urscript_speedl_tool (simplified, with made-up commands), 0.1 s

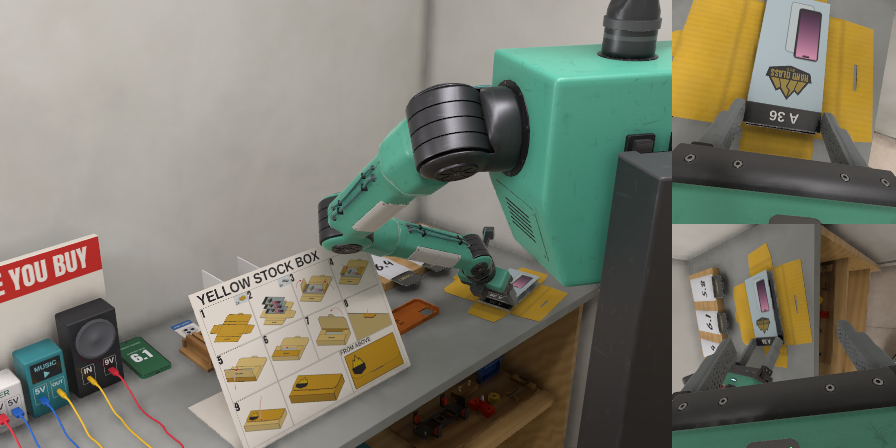R 537 764 1549, -23 74 63, 63 61 -48, 110. L 372 894 1637, 40 75 52, 80 0 -60, 81. Base. Camera 926, 0 40 92, 100 1 0

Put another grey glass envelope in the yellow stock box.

right: speedl(in_tool([0.000, 0.000, 0.000, 0.00, 0.00, 0.00]), a=5)
right: rq_move(0)
left: speedl(in_tool([-0.013, 0.005, 0.012, 0.04, -0.02, -0.01]), a=5)
left: rq_move(72)
set_base([0.000, 0.000, 0.00])
